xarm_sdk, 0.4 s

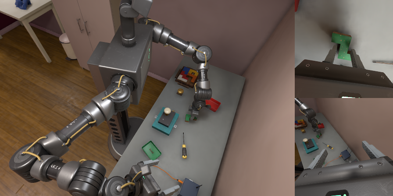R 325 -520 507, 71 48 -52, 68 -65 33, 110. L 489 24 42, 0 0 -100, -1 -100 0, 43. Base. Camera 277 -649 1173, -11 55 -83, 98 22 2
right.set_servo_cartesian([324.8, -519.9, 507.4, 147.6, -51.8, 73.0])
right.set_gripper_position(850)
left.set_servo_cartesian([489.3, 24.0, 42.4, -179.9, 0.1, -0.7])
left.set_gripper_position(335)
base.move(0.0, 0.0, 0.0)

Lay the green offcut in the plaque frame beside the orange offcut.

right.set_servo_cartesian([324.8, -519.6, 507.5, 147.6, -51.8, 73.0])
left.set_servo_cartesian([489.0, 24.3, 33.4, -179.9, 0.1, -0.6])
